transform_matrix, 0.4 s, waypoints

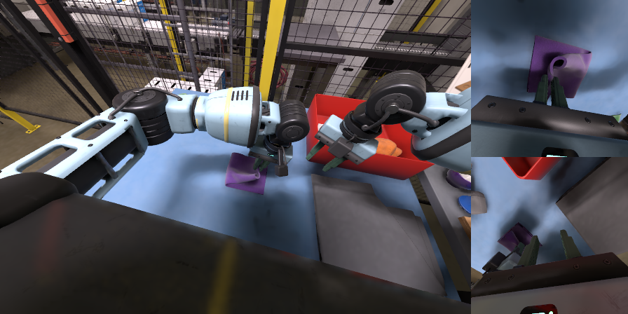R 479 -146 139, 0 18 -98, -41 -90 -16, 43. L 469 13 62, -1 22 -97, -4 97 22, 9. Base. Head 14 54. Camera 184 18 501, 56 14 -81, 25 -97 0
right matrix: 0.911 -0.412 0.000 0.479 -0.405 -0.897 0.177 -0.146 -0.073 -0.162 -0.984 0.139; gripper: 0.043
left matrix: -0.999 -0.039 -0.014 0.469 -0.041 0.974 0.224 0.013 0.005 0.225 -0.974 0.062; gripper: 0.009
base: 0.000 0.000 0.000
head: 0.251 0.951

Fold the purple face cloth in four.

right matrix: 0.911 -0.412 0.000 0.479 -0.405 -0.897 0.178 -0.146 -0.073 -0.162 -0.984 0.139
left matrix: -0.999 -0.038 -0.017 0.469 -0.041 0.967 0.253 -0.005 0.007 0.253 -0.967 0.041; gripper: 0.006
